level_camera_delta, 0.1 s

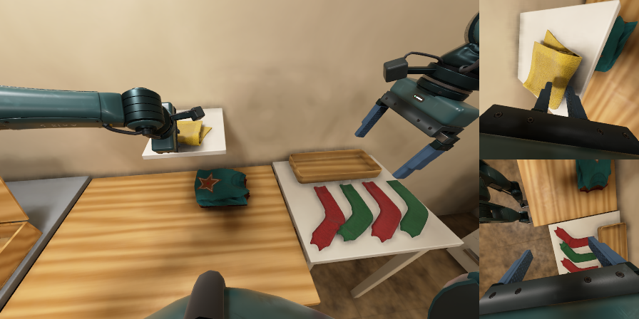R 278 219 289, -21 97 7, -14 -10 99, 108. L -183 291 441, -8 72 69, 8 69 -72, 28. Base. Head -8 40. Camera 1435, 0 64 76, 100 0 0

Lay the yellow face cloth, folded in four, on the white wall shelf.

R500500500 L502488487497500500500 B500500500 E500501
